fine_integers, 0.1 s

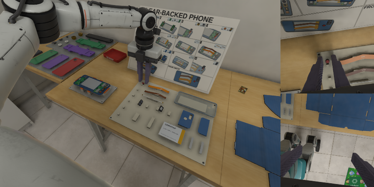R 279 -304 1199, 0 0 -100, 0 -100 0, 128. L 580 252 876, 0 0 -100, 0 -100 0, 22. Base. Head 28 46. Camera 141 38 1286, 61 33 -72, 47 -88 0
27934,-30428,119918,31411,-4,5,12800,58005,25244,87568,31402,-1,24,2200,0,0,0,4887,8009

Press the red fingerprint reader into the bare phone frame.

27918,-30438,119919,31412,-4,5,12800,58004,25245,87052,31406,-3,44,2200,12,0,-4,4881,8006
